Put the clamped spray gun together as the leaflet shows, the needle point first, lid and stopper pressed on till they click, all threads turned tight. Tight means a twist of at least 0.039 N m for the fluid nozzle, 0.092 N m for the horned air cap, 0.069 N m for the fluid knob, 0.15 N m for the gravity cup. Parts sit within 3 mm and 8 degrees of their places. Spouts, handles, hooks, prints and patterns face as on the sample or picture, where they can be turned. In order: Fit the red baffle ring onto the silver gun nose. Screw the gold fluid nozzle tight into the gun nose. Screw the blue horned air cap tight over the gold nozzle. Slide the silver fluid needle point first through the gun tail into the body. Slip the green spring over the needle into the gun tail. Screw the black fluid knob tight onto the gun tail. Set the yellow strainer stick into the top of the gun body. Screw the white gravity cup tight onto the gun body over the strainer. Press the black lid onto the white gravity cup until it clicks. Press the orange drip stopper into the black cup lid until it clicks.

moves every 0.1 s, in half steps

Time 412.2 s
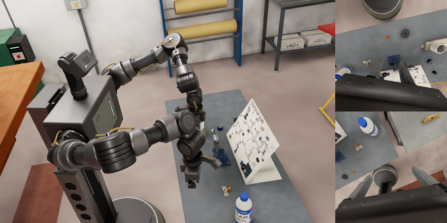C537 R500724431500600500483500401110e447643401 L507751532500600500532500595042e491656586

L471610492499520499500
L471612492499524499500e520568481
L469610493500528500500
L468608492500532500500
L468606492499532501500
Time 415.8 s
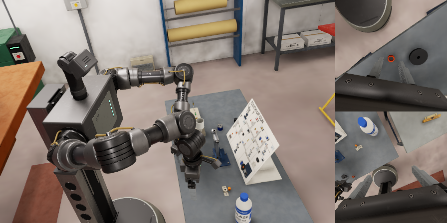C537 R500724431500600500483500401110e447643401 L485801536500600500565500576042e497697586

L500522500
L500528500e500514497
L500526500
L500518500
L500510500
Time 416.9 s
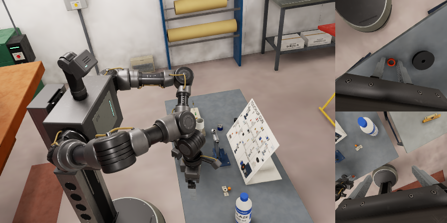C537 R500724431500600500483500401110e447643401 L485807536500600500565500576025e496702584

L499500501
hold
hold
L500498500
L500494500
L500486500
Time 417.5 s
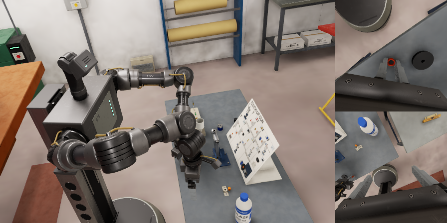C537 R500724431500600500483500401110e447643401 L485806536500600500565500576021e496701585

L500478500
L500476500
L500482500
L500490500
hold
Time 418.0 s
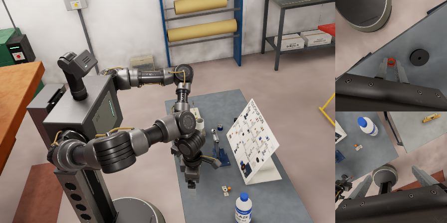C537 R500724431500600500483500401110e447643401 L485802536500600500565500576021e497698585

L500498500
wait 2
L505490506494498500500
L514480512487496498500
L521470519479496498500
L525468523473494498500
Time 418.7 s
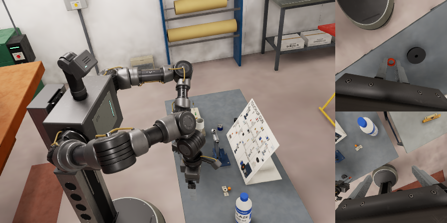C537 R500724431500600500483500401110e447643401 L487799538501600493564505577021e496696594

L530462526468492498500
L533454526462492497500
L536448529460492499500e447488633
L539444529458490499500e437492628
L540442531458492499500e432496617
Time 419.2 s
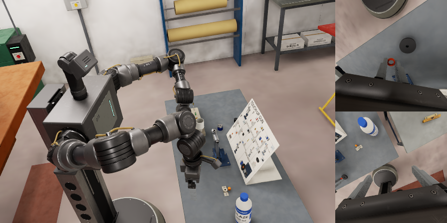C537 R500724431500600500483500401110e447643401 L496787545504593463558528576021e485694625

L540440531459492500500
L542440530459492500500
L543444528458492502500
L542448527458492502500
L543450528458492502500
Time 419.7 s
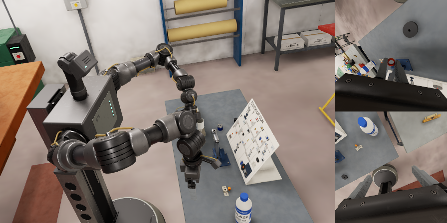C537 R500724431500600500483500401110e447643401 L506773552507574433553554565021e469695646

L542458527459492503500
L540466525459494503500
L540474525459494503500
L540480525459494503500
L537490525459494503500e489538502
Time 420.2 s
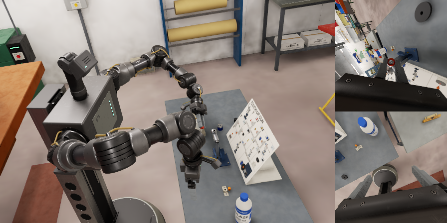C537 R500724431500600500483500401110e447643401 L516765559510547412548575545021e461701653

L536498524457496504500e500544492
L535506522457496504500e500558486
L535512519457498504500
L531518518462498503500
L526522516466498502500
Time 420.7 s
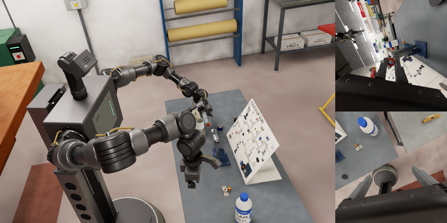C537 R500724431500600500483500401110e447643401 L525766565511514402545588517021e461716649

L522522509473498503500
L517520500480498502500
L510512488
L506504480
L502498484
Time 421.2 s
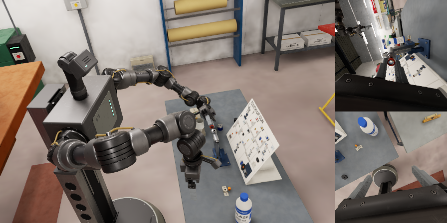C537 R500724431500600500483500401110e447643401 L528770564512500401544590505021e461728642

hold
L499500499499500501500
L500500500
hold
hold
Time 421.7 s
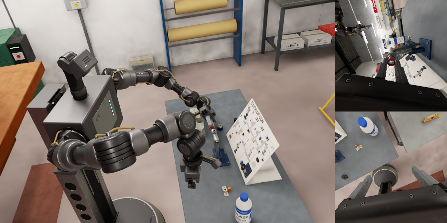C537 R500724431500600500483500401110e447643401 L528770563512500401543590505021e462729642

hold
L500500497
L502500493
L503500492
L502500490501502499500
L502500490
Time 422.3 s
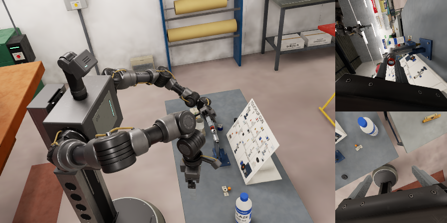C537 R500724431500600500483500401110e447643401 L529770562511500401543590505021e462729641

L502500490
L502500490
L502500490
L500498489
L500498489
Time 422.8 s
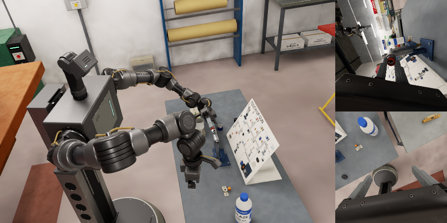C537 R500724431500600500483500401110e447643401 L529770559511500401544590505021e463729640

L500500489
L502500490
L500500492
hold
L500500497
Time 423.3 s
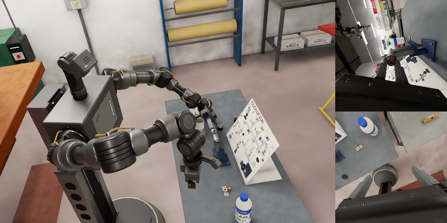C537 R500724431500600500483500401110e447643401 L529770557511500401544590505021e464729639

hold
hold
L500500497500500500510
L500500497500500500509
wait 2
L498500510
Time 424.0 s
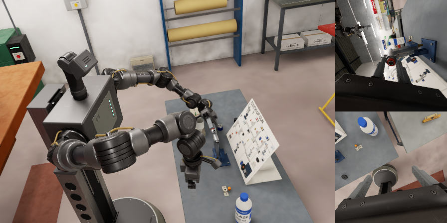C537 R500724431500600500483500401110e447643401 L530770557511500401544590505030e464729639

L496500525
L493498534503500497500
L489496529507500493500
L482494525516500488500
L477494522520500484500
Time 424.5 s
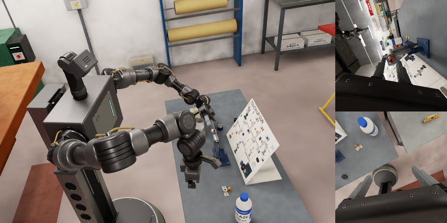C537 R500724431500600500483500401110e447643401 L527770564511507401549587511030e462725644

L474494525525502479508e493434537
L472496526529504475500e498426532
L472496526530506474500e492426532
L471496527532508475500
L468496527532510475500
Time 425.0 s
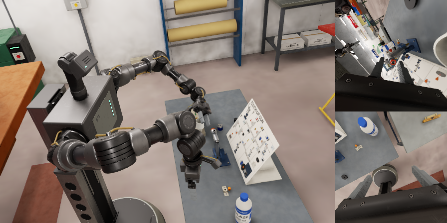C537 R500724431500600500483500401110e447643401 L520769570511528405566570528038e460708652

L469496529532510475500
L468496530532512475500
L469498534532514475500
L469500534530514477500
L471500536532516478500
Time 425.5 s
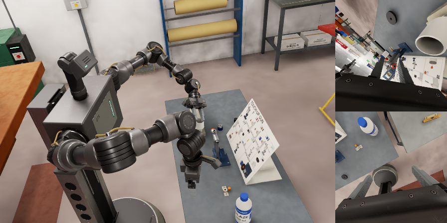C537 R500724431500600500483500401110e447643401 L512768578510550414581545536038e454696658

L473502536530516480500
L475504537530518480500
L475506537530518480500
L479508539532520481500
L480510540530522482500
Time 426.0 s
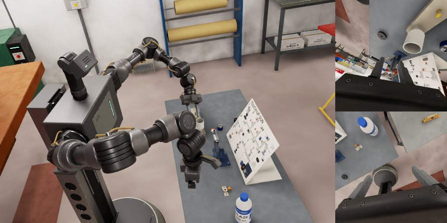C537 R500724431500600500483500401110e447643401 L506770588508570429593521531038e449690662

L483512541532522484500
L487514542530522485500
L490514542530524485500e500500500
L493518542530524485500
L494520544530524488500
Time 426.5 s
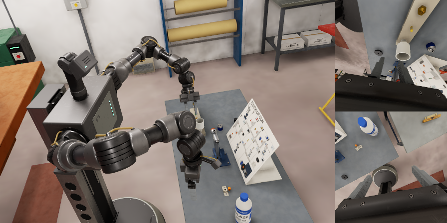C537 R500724431500600500483500401110e447643401 L503774598506585447599502515038e448688662

L500520544530526488500
L503522544530528491500
L506524541530528491500
L507524540529526492500
L510524540530528494500e529500484
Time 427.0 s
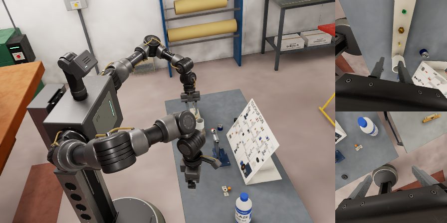C537 R500724431500600500483500401110e447643401 L505779609504595469599493491038e453686659

L510526540528528495500
L512526539530528497500
L514526539528528498500
L516526534527528499500
L517526533524524499500
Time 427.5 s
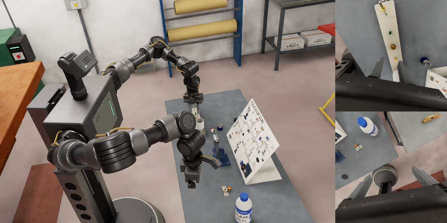C537 R500724431500600500483500401110e447643401 L508786618500600492594497465038e461686653

L515526527520518501500e527512480
L514528520514514500500e520524486
L508530512508508500500e515522486
L503526506
L500518500
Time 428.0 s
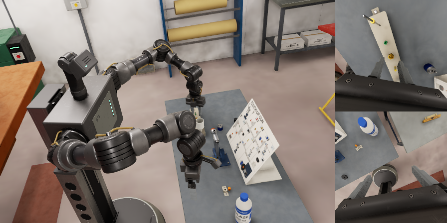C537 R500724431500600500483500401110e447643401 L510792622500600500591500458038e466690649

hold
L500502500
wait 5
L500502500
L500506500500498500500
L499512501500496500500
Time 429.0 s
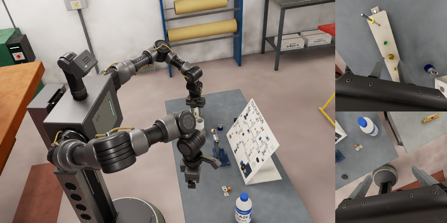C537 R500724431500600500483500401110e447643401 L510794622500600500591500458038e467691649

L499518501500496500500
L500524500
L500528500
L500528500
L499524499
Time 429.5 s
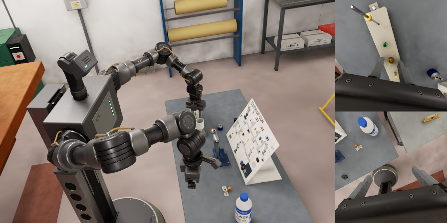C537 R500724431500600500483500401110e447643401 L510800622500600500592500460038e468694647

L499516499
L500508500
L500504500
hold
L500500500
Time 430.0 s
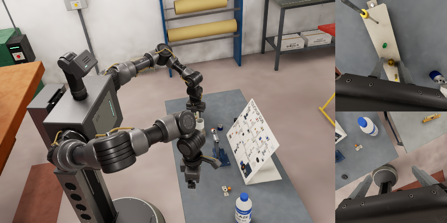C537 R500724431500600500483500401110e447643401 L510802622500600500592500460038e468695647

L500498500500500500474
hold
hold
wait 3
L500500500500500500494
L500496500
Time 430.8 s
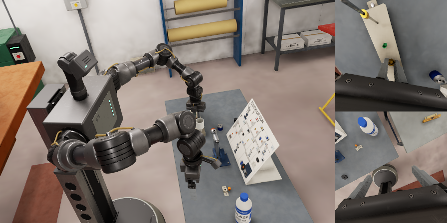C537 R500724431500600500483500401110e447643401 L510802622500600500592500460017e468695647

L500490500
L500478500
L500470500
L500472500
L499482499
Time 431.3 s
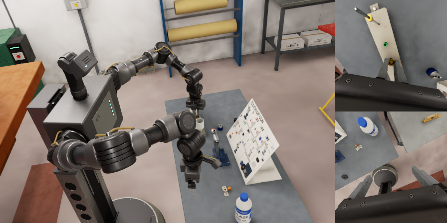C537 R500724431500600500483500401110e447643401 L510797622500600500592500460017e467693648

L500492500
L500496500
hold
hold
hold
L506494495494504500500
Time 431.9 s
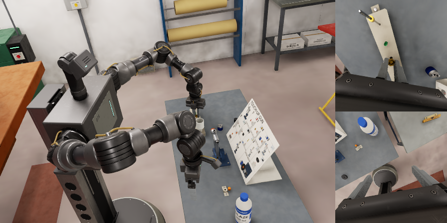C537 R500724431500600500483500401110e447643401 L510796622500600500591500460017e467692648

L513486488490508498500
L522482482483514497500
L526480475479518495500
L528480471475522494500
L529478467472526494500
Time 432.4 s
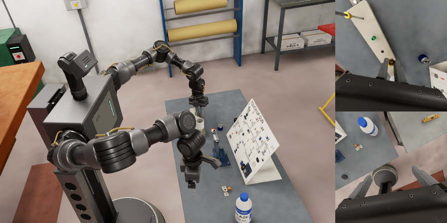C537 R500724431500600500483500401110e447643401 L516791617502599483584489448017e466692649

L531478466469528491500
L532478464469528488500
L532478461469528488500e503500497
L530476458468526486500e503500497
L528474457469526485500
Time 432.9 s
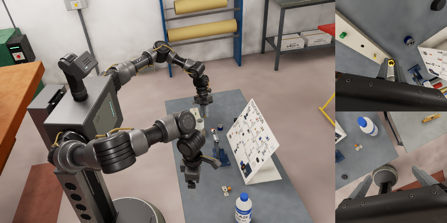C537 R500724431500600500483500401110e446644401 L524786607505590457568466435017e466692649

L527474458469524482500
L524478455471524481500
L522478457469524479500
L521478455469524479500
L517480457469522479500
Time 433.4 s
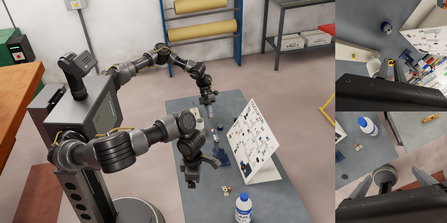C537 R500724431500600500483500401110e447643401 L530780596507575435546439435017e466695649

L513480455471520478500
L510482455471518475500
L507482458470518474500
L504484461470516474500
L503484459471516472500
